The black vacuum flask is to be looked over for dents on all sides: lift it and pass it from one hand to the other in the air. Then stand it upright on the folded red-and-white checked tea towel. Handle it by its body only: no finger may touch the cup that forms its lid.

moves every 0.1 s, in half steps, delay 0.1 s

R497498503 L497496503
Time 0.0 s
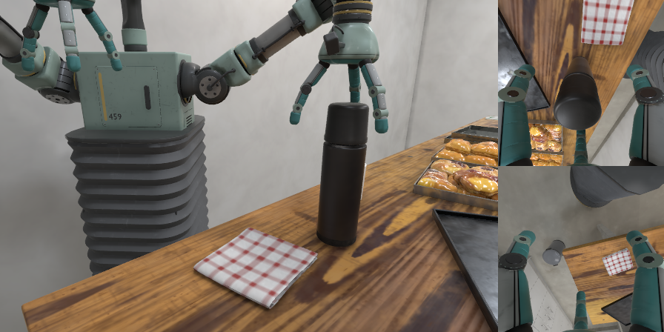C517 R425498392500600500600500497142t500418647i571541647m429541647e359459403 L541521387500600500400500503142t500582647i571459647m429459647e549459458

R500498500504500499500 L500494503500496503500
R501496496511502497500 L504492504503492509500
R506496489524502493500 L510488504503484517500
R509496483534504489500 L515484505505476526500
R513500479543506489500 L521482505506468533500
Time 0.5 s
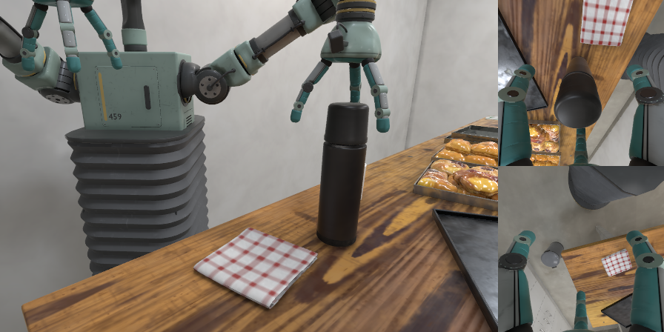C517 R426498391501600503600499496142t500418647i571541647m429541647e360460403 L542520388497600501400497501142t500582647i571459647m429459647e549460458

R516504476546508487500 L524480505506466535500
R516508476548508487500 L525480506506464538500
R519514476548510487500 L525480509506466538500
R520518478548512487500 L524482510506466538500
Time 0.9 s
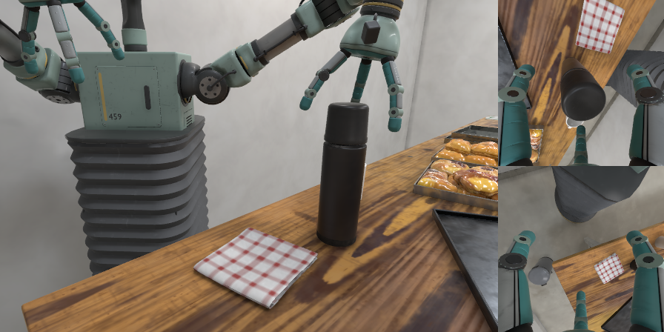C517 R428498388507597525600495492142t500418647i571541647m429541647e363464400 L545518388480598502403481485142t500582647i571459647m429459647e551463458

R520522478547514488500 L524482510508466537500
R522526479547516488500 L525486509508466537500
R524528479547518488500 L527486510509466538500
R526532481544520488500 L527488510508468540500
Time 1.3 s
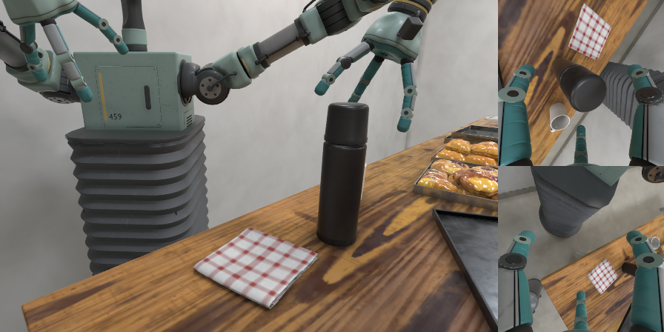C517 R433501385516584551598492483142t500418647i571541647m429541647e369472396 L549515389458591499415461464142t500582647i571459647m429459647e553467458

R529534481544522488500 L525490512508468540500
R530538482541526488500 L527492513508468540500
R531538484541530488500 L525494515508468540500
R533540485538532488500 L525496515509470541500
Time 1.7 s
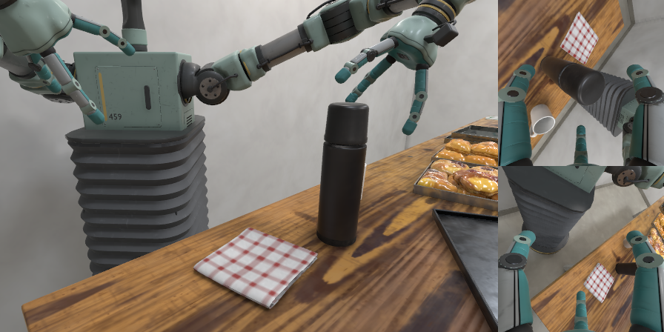C517 R438506381527569567595492470142t500418647i571541647m429541647e374482392 L553513390440580494433446449142t500582647i571459647m429459647e556472457

R533540485537536489500 L525498515509470541500
R534540486534538489500 L527502516509470541500
R534538486531540489500 L525506517509470541500
R537536489527542488500 L525510520511472543500
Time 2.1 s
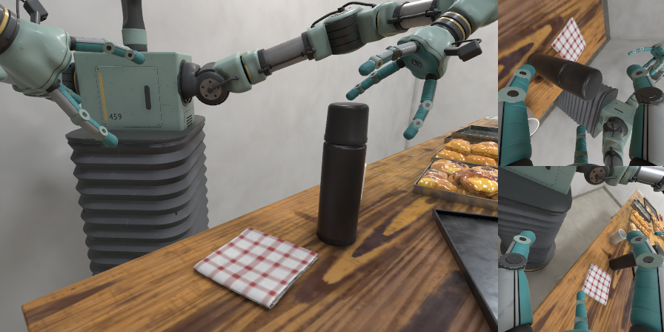C517 R444512378543552573588494452142t500418647i571541647m429541647e373495389 L557513391426566486455436437142t500582647i571459647m429459647e559479457

R537534489524544488500 L524512522511474543500
R537532489521546488500 L524516522512474544500
R537530489520548486500 L521522522513476543500
R536526491517546486500e452574505 L519526523515478541500
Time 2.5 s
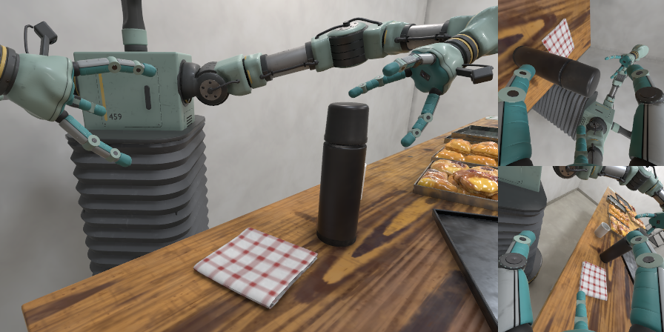C517 R450518376562539568574498433142t500418647i571541647m429541647e367510388 L561515393415548477481433429142t500582647i571459647m429459647e561487458

R533520494513542485500e439526506 L515530524516480540500
R531518495512540486500e435476504 L512532524516482537500
R531520492512544486500e432444504 L511538526519482537500
R531522489512548486500e439444506 L508544528523482539500
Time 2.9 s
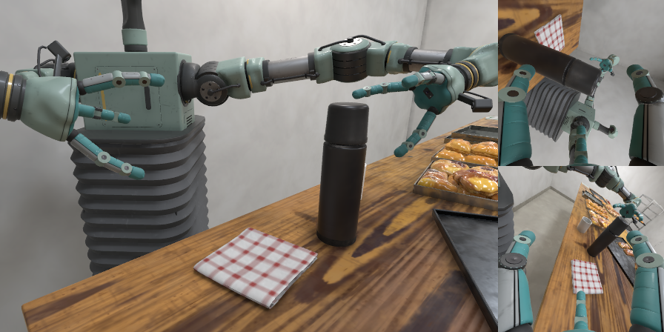C517 R456521374577530556559499420142t500418647i571541647m429541647e358517388 L565518396410533471501436423142t500582647i571459647m429459647e563496459

R533524488510550485500e449458508 L507550530526482539500e510560519
R531524489507550485500e460478508 L502554531529482539500e508560526
R533524491505550485500e467498506 L498558530530484537500e505560526
R531520492505550485500 L492560530532486536500
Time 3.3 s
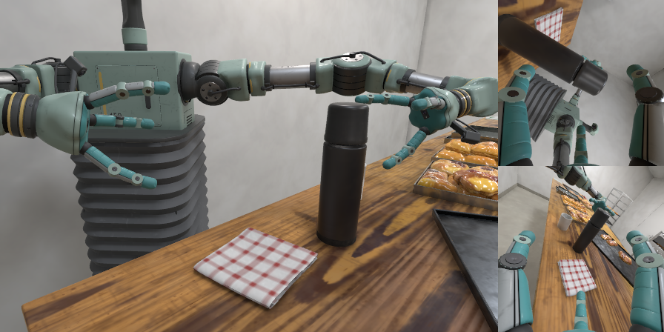C517 R463525372592520535536500407142t500418647i571541647m429541647e349509389 L567526399408516465523450416142t500582647i571459647m429459647e565504462

R533518494503550483500 L490560530533486535500
R533518494502550482500 L487562532536486532500
R533516494499550482500 L485562531538484530500
R533514496499548482500 L482560531539484529500
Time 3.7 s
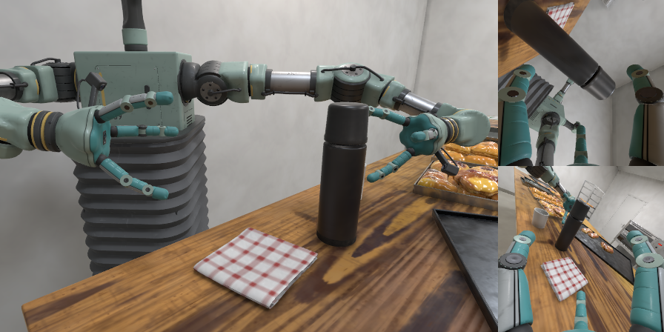C517 R469528370599511510510500401142t500418647i571541647m429541647e345514390 L567536403409505460537472412142t500582647i571459647m429459647e565509464

R528512498499542484500 L484552527535486525500
R524508499499534487500e525586509 L485542522529488519500
R514504497497524491500e517566509 L488524517520492512500
Re511540506
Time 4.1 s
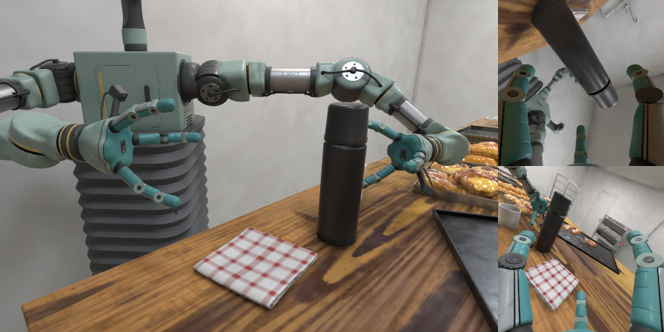C517 R473530369599503489489500401142t500418647i571541647m429541647e346526391 L565544406411500454546493412142t500582647i571459647m429459647e565507464

hold
hold
R499498504 L496496504
hold
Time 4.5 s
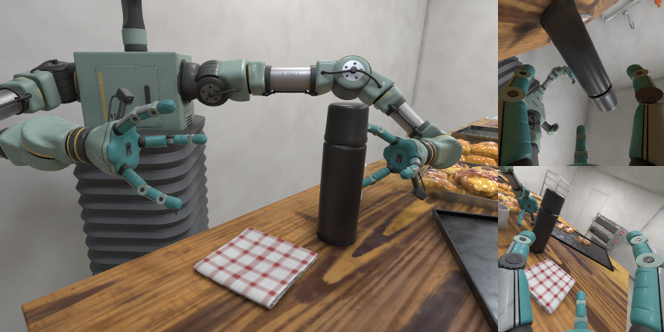C517 R475530368598500481481500402142t500418647i571541647m429541647e347531392 L564547407413500451549500413142t500582647i571459647m429459647e565506463

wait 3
R497496503
R496496504
R496494504
hold
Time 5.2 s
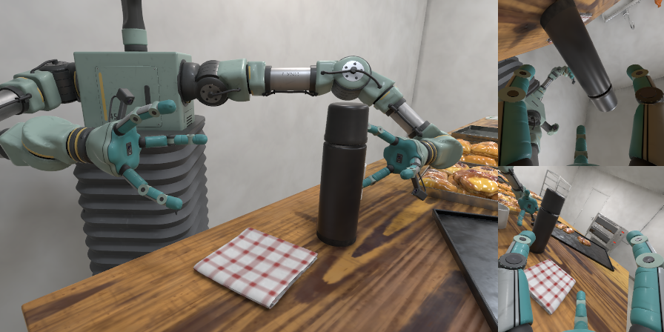C517 R475530368598500481481500402142t500418647i571541647m429541647e347531392 L564547407413500452548500413142t500582647i571459647m429459647e565506463

hold
hold
hold
L475502494
L452510482
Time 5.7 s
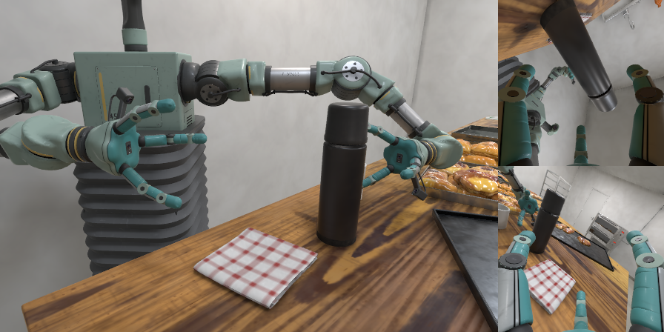C517 R474530368598500481481500402142t500418647i571541647m429541647e347531392 L564547407413500452548500413142t500582647i571459647m429459647e565506463

L423518466500502500500e495474489
L406522457e495474483
L403520454
L414516460t500496500i496502500m504502500
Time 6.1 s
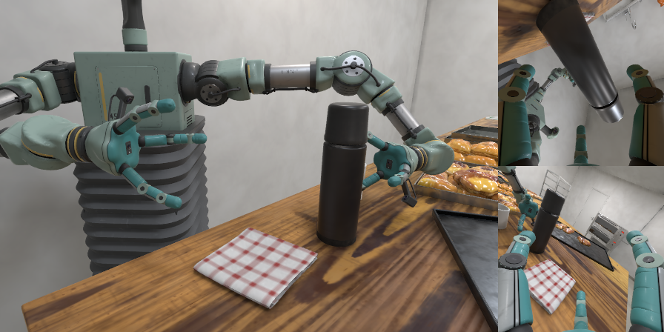C517 R474530368598500481481500402142t500418647i571541647m429541647e347531392 L556550402412500452548500412142t500582647i571459647m429459647e565502461

L433508471t500488500i489506500m511506500
L452502479t500488500i490506500m510506500
L470498490t500490500i491506500m509505500
Lt500494500i491506500m509506500
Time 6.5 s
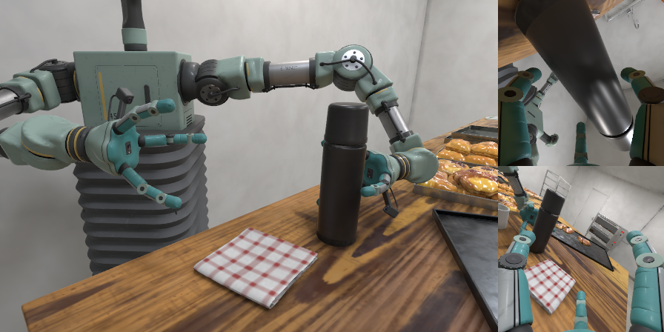C517 R474530368598500481481500402142t500418647i571541647m429541647e347531392 L544552396412500452548500412126t500571647i561464647m439464647e564499459

Lt500495500i490505500m510506500
Lt500508500i490505500m509505500
Lt500508500i490505500m510505500
Li490506500m510505500
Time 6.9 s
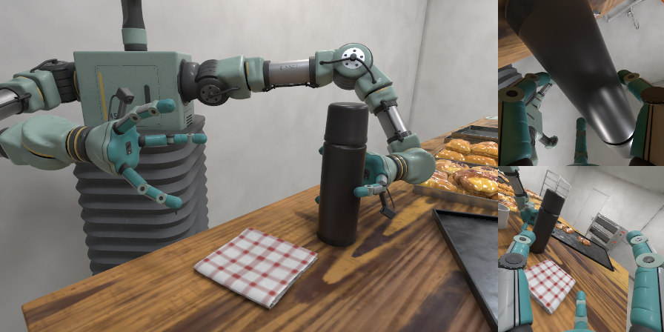C517 R475530368598500481481500402142t500418647i571541647m429541647e347531392 L543553395412500452548500412107t500568647i550471647m449471647e564499458

Li490506500m510506500
Li490506500m510506500
Li490506500m510506500
Li489506500m511506500
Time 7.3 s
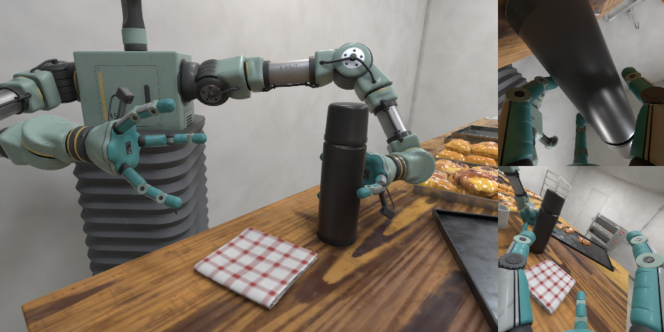C517 R474530368598500481481500402142t500418647i571541647m429541647e347531392 L543552395412500452548500412096t500575647i540477647m460476647e564498458

Li489506500m511506500
Li489507500m499500500
Lt500496500i494504499m501502499
Lt500479500i490507495m511507496
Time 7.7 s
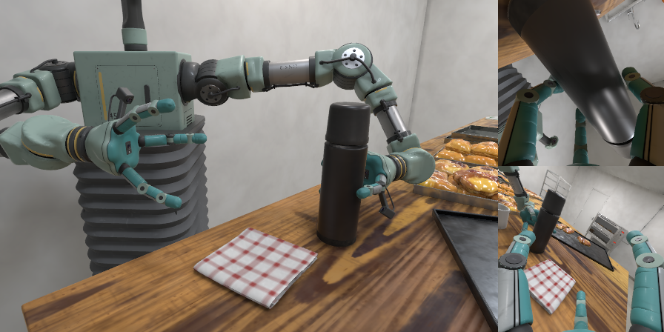C517 R474530368598500481481500402142t500418647i571541647m429541647e347531392 L543553395412500452548500412079t500575647i529482647m471482647e564499458

Lt500467499i479514488m526515489
Lt500459496i468521479m534520480
Lt500459495i469523478m532523478
Li476523482m524523482
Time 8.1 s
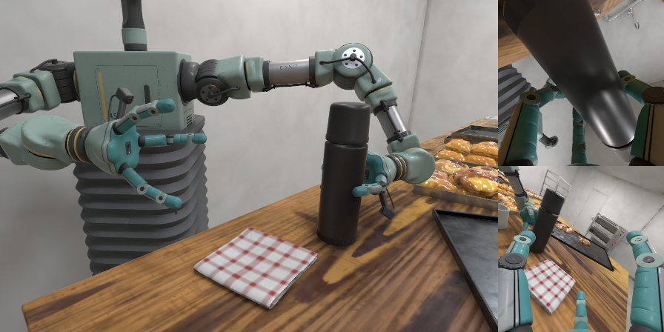C517 R474530368598500481481500402142t500418647i571541647m429541647e347531392 L542552395412500452548500412060t500565646i516482643m484482643e564499458

Li485523487m516523487
Li486524488
L497494503
L499482501t500462496i486525487m514524487
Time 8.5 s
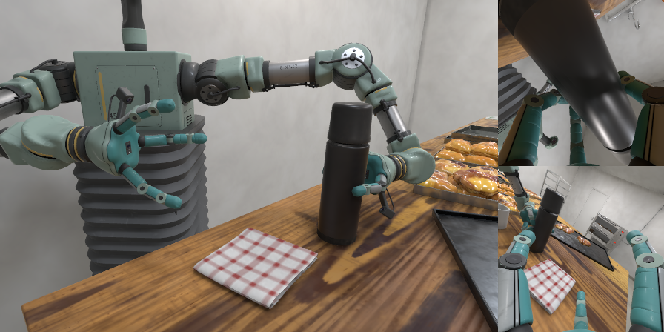C517 R474530368598500481481500402142t500418647i571541647m429541647e347531392 L542552395412500452548500412055t500564646i510482641m489482641e564499458

L497468500500498500500
L490450498499488501500m514525487
L479436495497478500500i486525486m512525487
L465428492497466500500i483521485m513520487e468394478
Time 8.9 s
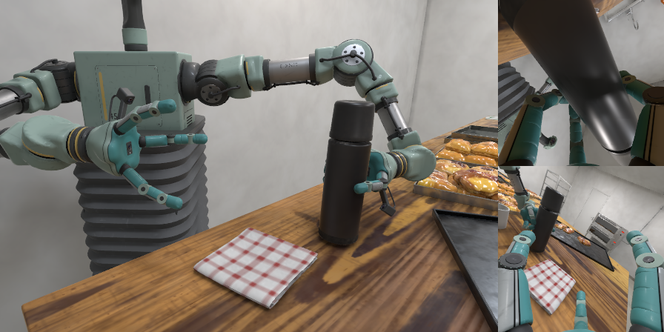C517 R475530368598500481481500402142t500418647i571541647m429541647e347531392 L543550395413500451549501413052t500566646i510484641m493483640e563495458

L455426485499460499500e459388475
L445432478499456499500e455394474
R500496503 L437440466499454499500e454406472
R511498500 L427450456499454499500e454420469
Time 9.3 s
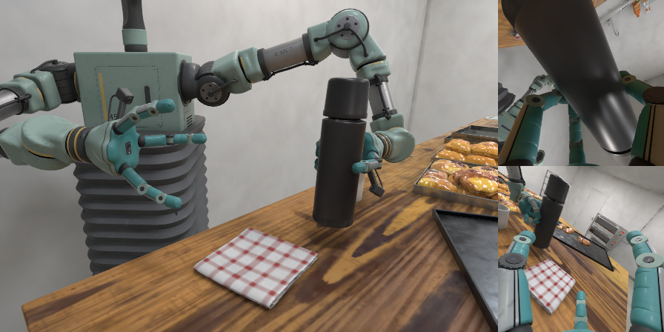C517 R474530368598500481481500402142t500418647i571541647m429541647e347531392 L537540392424500435565500424052t500565646i509483641m494483640e558478454

R528498498 L420456446499454499500e454432464
R551498492 L414462433499454499500e454446455
R568496490e574508490 L411468425499456499500
R570496489e578508491 L418476426501460499500
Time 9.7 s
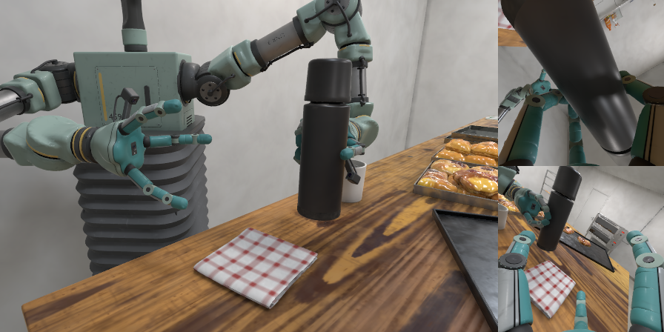C517 R478530368598500481481500402142t500418647i571541647m429541647e351531391 L526533383442499419581500442052t500565646i509483641m494483640e551466449

R562496490e571512496 L429484435501468499500
R547496494500500500500 L447488451501476499500i484521485m512522488
R533496496 L461490465
R518496499 L476490481499492499500
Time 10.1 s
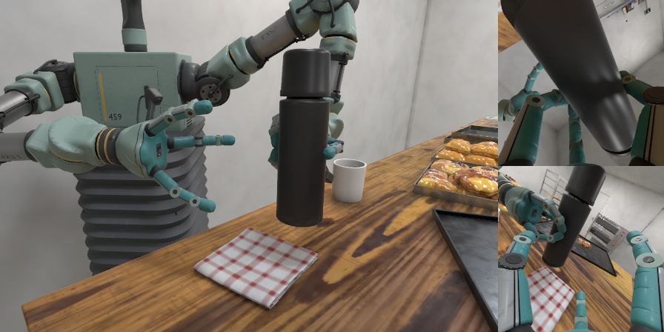C517 R488530366598500481481500402142t500418647i571541647m429541647e361532391 L515531371459500409591500459052t500565646i509483641m494483640e545462442

R508496503 L487492493
hold
hold
hold
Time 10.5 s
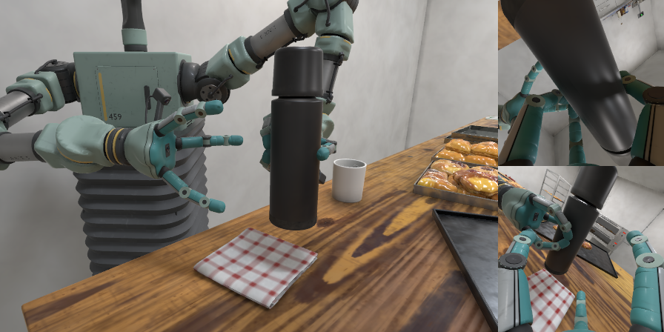C517 R491530365598500482482500402142t500418647i571541647m429541647e364532390 L513531369462500408592500462052t500565646i509483641m494483640e544462440

hold
hold
L496492504501498499500
hold
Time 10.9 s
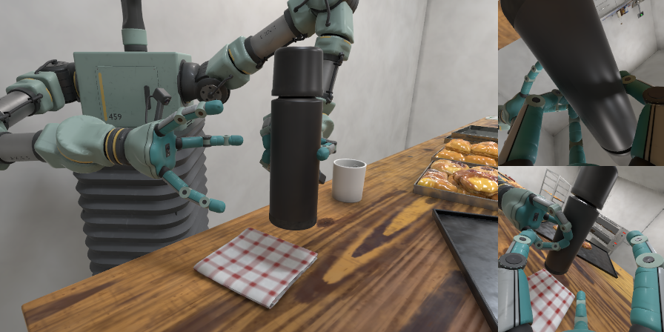C517 R491530365598500481481500402142t500418647i571541647m429541647e364532390 L513531369462500408592500462052t500565646i509483641m494483640e544462440

L494490506
L496492504499500499500
Li485522486m511523488
L499494504
